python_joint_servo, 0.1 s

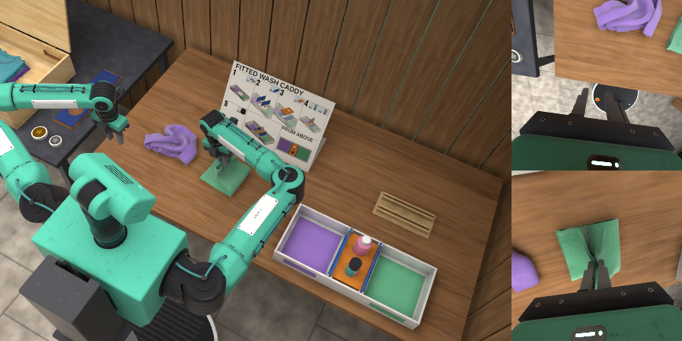R joints 87 10 -99 81 86 -93 73, 605 -7 87, -2 -22 -97, -3 -97 22, 7. L joints 118 70 -109 130 103 -89 59, 421 311 236, -1 -1 -100, 0 -100 1, 32. Torso joints 618. Base. Camera -264 -488 1562, 51 21 -84, 46 -89 6
right.servo_j([1.523, 0.176, -1.729, 1.408, 1.495, -1.615, 1.275])
right.gripper.move(0.007)
left.servo_j([2.055, 1.214, -1.902, 2.274, 1.789, -1.561, 1.027])
left.gripper.move(0.032)
torso.move(0.618)
base.move(0.000, 0.000, 0.000)

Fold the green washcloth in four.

right.servo_j([1.534, 0.064, -1.776, 1.308, 1.508, -1.642, 1.278])
right.gripper.move(0.006)
left.servo_j([2.066, 1.210, -1.896, 2.270, 1.804, -1.570, 1.028])
torso.move(0.612)
